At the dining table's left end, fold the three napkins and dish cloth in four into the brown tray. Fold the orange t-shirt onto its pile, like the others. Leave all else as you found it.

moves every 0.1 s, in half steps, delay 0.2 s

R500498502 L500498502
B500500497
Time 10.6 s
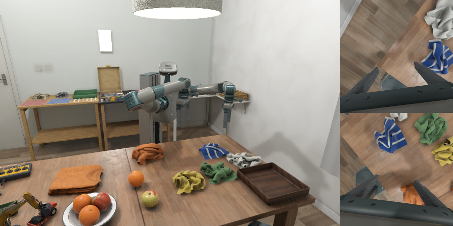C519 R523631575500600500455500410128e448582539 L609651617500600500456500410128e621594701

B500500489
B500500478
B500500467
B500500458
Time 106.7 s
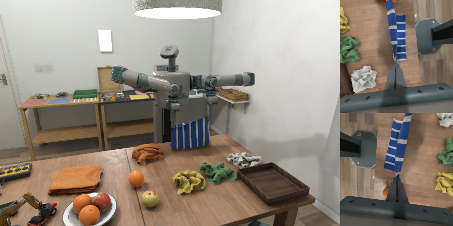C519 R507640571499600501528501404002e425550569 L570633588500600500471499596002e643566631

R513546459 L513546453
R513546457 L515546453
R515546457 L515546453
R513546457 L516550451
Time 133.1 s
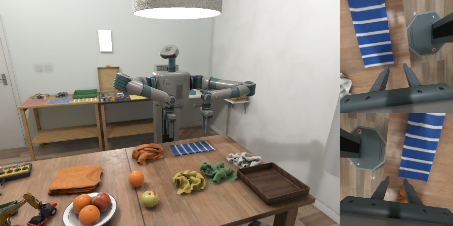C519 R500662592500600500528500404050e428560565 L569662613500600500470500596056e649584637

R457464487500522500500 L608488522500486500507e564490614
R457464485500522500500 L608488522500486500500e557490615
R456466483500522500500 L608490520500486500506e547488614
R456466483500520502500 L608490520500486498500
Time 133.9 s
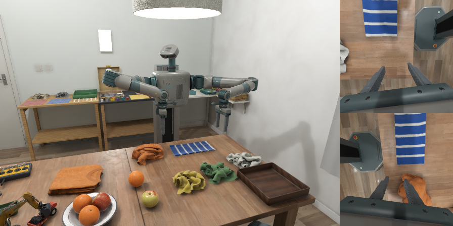C519 R486650587500600500503500400056e407554574 L607659619500600500455500589081e668581677

R455466485500522500500 L606488522500486498506
R456466483500522502500 L606488520500486498500
R455466485500522502504 L606488520500486498507
R456464483500520500500e456488535 L608488520500486498500
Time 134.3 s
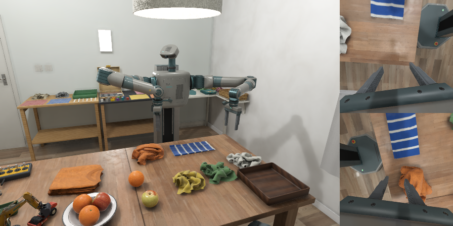C519 R479645584500600500491500400056e396552579 L624658622499600500448499585093e671582694

R459466485500520500500 L602490522500486498500
R471476491500514500500 L571492516
hold
hold
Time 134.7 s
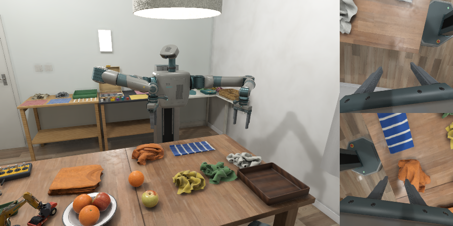C519 R471638581500600500478500402060e389551585 L644656625500600500441499580100e671582705

hold
hold
hold
L498498502498498500500
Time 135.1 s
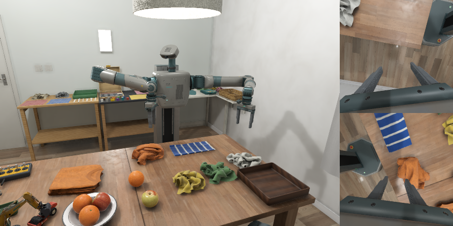C519 R471638581500600500477500403060e388551586 L645656625500600501440500580100e671582706

hold
hold
L498498502500500500500
hold
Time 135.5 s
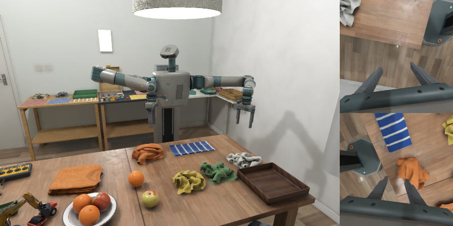C519 R471638581500600500477500403060e388551586 L645656626500600500440500580100e671582706

hold
hold
hold
R496500500
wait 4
L460498483500490500495e500492464
